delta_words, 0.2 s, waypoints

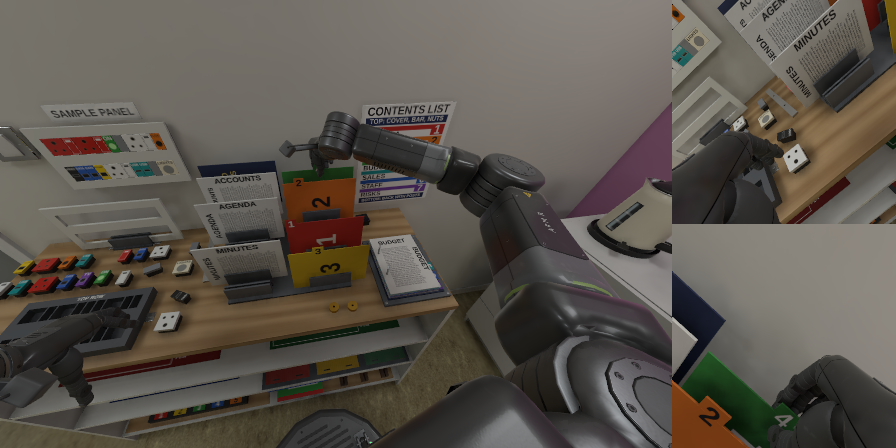R -49 321 586, -5 95 30, -30 -31 90, 8, tips 15 35 124, 22 58 126, 4 58 125, -12 58 122, -27 60 109. L -393 439 135, 0 100 0, 8 0 -100, 96, tips 15 12 123, 21 -106 124, 4 -106 125, -13 -107 122, -28 -104 102. Base. Camera 582, 0 67 74, 100 -1 0

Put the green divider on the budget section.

R down 2 close 7t500503500i499495500m500495500r500495500l500496500 L tipaway 0 B500500500
